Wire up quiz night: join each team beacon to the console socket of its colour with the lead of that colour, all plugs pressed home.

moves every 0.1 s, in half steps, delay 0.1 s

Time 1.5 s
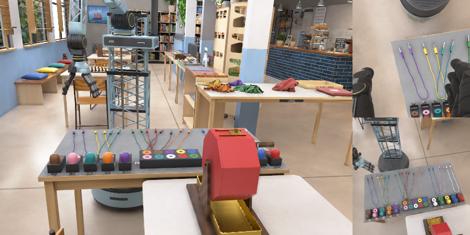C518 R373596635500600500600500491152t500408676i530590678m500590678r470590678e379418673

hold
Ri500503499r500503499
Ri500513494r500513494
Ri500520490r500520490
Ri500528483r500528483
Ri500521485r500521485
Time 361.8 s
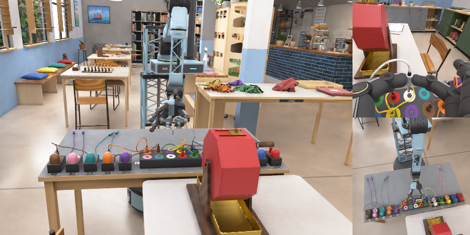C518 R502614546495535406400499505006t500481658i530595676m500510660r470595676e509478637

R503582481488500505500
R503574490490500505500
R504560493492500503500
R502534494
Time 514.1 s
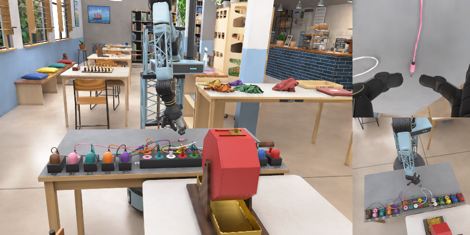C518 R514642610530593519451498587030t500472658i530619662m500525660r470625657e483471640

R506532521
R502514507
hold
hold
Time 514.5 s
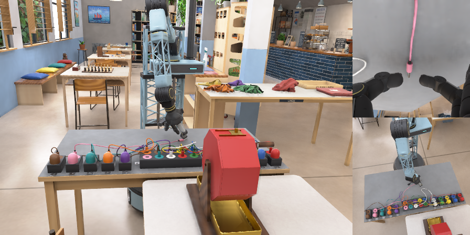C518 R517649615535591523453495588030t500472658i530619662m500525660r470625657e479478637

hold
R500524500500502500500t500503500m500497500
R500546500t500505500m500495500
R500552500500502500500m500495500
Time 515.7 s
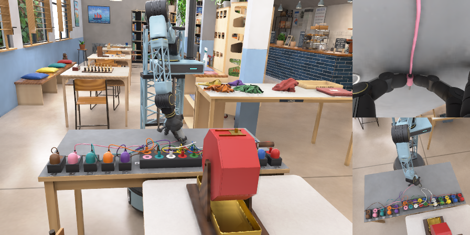C518 R517657614535591523455494589009t500480657i530623659m500513660r470625657e480485634

Rt500501499i500501499m500497497r500498502
Rt500502498i500497503m500494496r500494505
Rt500503498i500492506m500493496r500493506
R500502503t500503499i500489509m500494497r500492506
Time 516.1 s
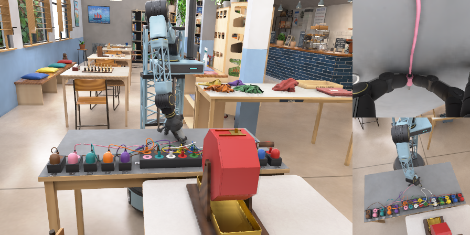C518 R517657614535591524455494589008t500481657i530623659m500512659r470623659e480485634

R500494503t500504499i500491507m500494497r500492506e476496506
R500482500i500492506r500492506e475486510
R500474500i500492506m500493497r500492505e481478513
R500466500t500505499i500492506r500492505e488472514
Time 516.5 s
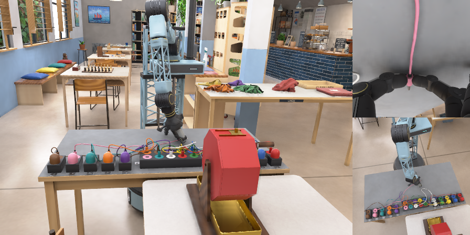C518 R517655614535591523455495589007t500481657i530616664m500511659r470612667e479483635

R500466500t500503499i500492505m500495498r500492505e493470515
R500476500t500502500i500492505m500497499r500492504e497480510
Rr500497502e497494503
Ri500497502r500501499
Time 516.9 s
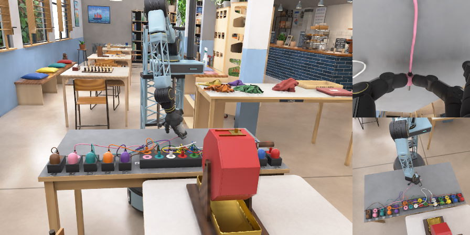C518 R517649615536591522455496589006t500481657i530607670m500511660r470602673e478479637

Rt500503499i500499500m500497499r500504498
hold
R494486492495498503500m500495498r500501500
R481464476486496507500t500503498i500498501r500498501
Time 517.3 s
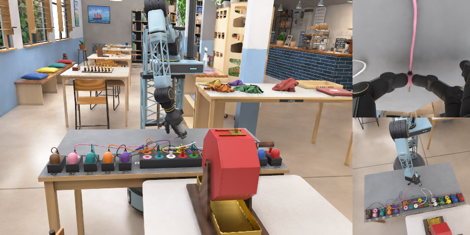C518 R517649615536591522455496589006t500482658i530605671m500511660r470605671e478479637

R469444460478494507500t500504498i500496503m500494497r500495502
R459436449470494504500i500495503r500495503
R458442451470494498500i500495503m500493497r500496502
R467458461475494492500t500505497i500495502m500492496r500496502
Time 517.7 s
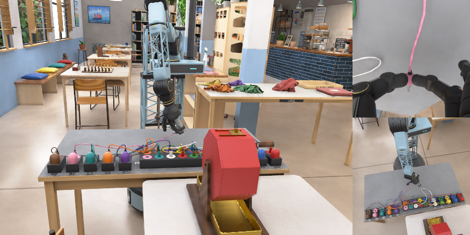C518 R510639606532594508451509587006t500482658i530601673m500511660r470601673e473466645

R475474471481494489500t500506497i500496502m500491495r500496502
R477482472482494487500i500496502m500490495r500497502
R472476468478492486500t500507496m500489494r500497501e393510532
R467470461471492488500t500508496m500488493e383512541
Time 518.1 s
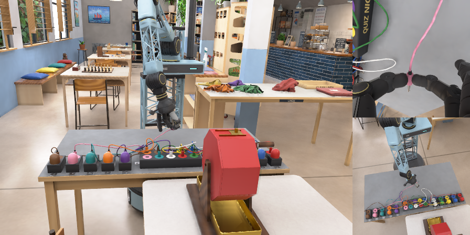C518 R505633600537593498449522583006t500482658i530597675m500511661r470597675e462465649

R466470460471490491500e393512542
R472476468475492495500
R479480472479494500500
R481480473478494505500
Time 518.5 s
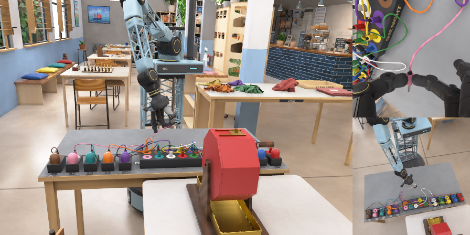C518 R498627592543589482445541573006t500482658i530595676m500511661r470595676e440467658

R478476470474494509500
R472474468471494515500
R473472467470496519500
R478476470475498520500
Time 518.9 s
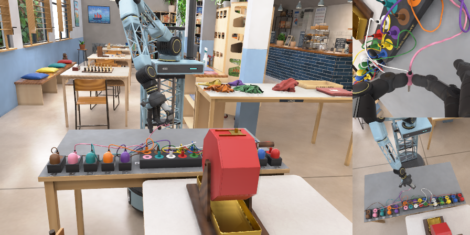C518 R493622585536587468438548562006t500482658i530595676m500511661r470595676e437464662

R484482476480500520500
R486486480483502520500t500507496i500499500m500490494
R487486481483502523500t500506496m500491495r500500501
R484482479482504527500t500505497m500492496
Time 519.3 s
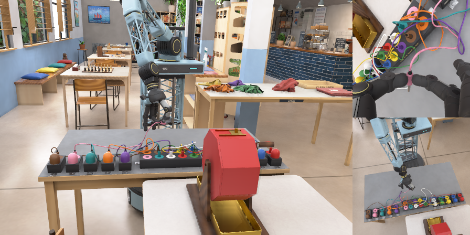C518 R489619580524586456431547555006t500482658i530594676m500511661r470595676e444459662

R482480474481506531500t500506496m500491495
R482480472481508534500t500507496m500490494r500499500
R482480472482508537500m500489494e610474479
R484480473482510537500t500508495m500488493e604484481
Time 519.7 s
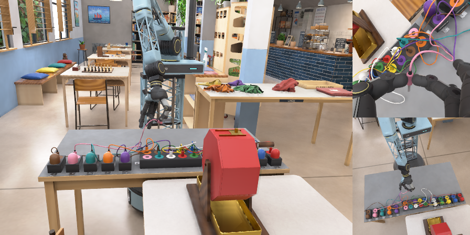C518 R485615575507584446425540552006t500482658i530594676m500511661r470594677e457454660

R484482476484512537500e600494478
R484482473484514537500
R485482466484512537500
R484486460484512537500
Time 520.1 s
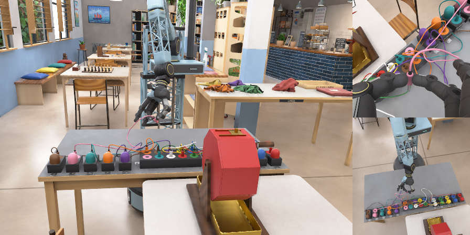C518 R481611570483576437420527554006t500482658i530594676m500511661r470594676e476452655

R484486452483510535500
R486488443481508534500
R487492441484504528500
R491496450487502521500
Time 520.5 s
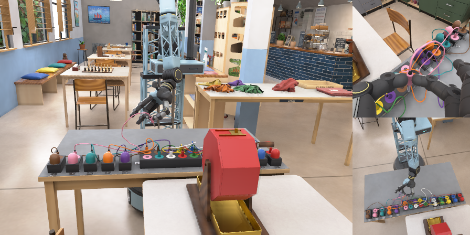C518 R477608560463562431419514556006t500482658i530594676m500511661r470594676e492457649

R492506451488500516500
R493522441486500520500
R492542435485500521500t500507496m500489494
R496564446486500520500t500508495m500488493
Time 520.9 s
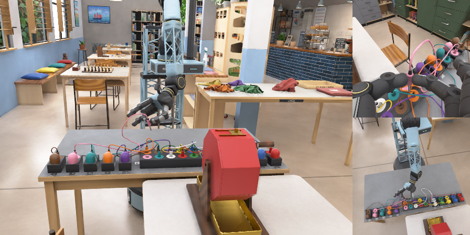C518 R475608549455551427417507556006t500482658i530594676m500511661r470594676e498467642

R499576462488498516500
R501582477490498512500
R503578484492500509500
R503568490495500506500
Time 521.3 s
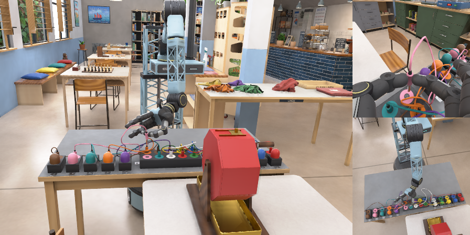C518 R474624540449538423417501555006t500482658i530594676m500511661r470594676e503491631

R504548493496500505500t500507496m500490495
R500524497t500505497m500493497
R500506500t500504497i500501500m500494497r500501500
Ri500502499r500502499
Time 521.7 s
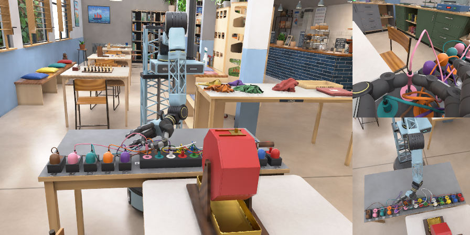C518 R474633538448535422417500555006t500482658i530594676m500511661r470594676e504499628

Ri500502499r500502499
R500500500499500502500t500505497i500503498m500493496r500503498
R502502501495500506500t500508495i500505498m500488493r500505498
R503506503489500509500t500512493i500503499m500482489r500503499
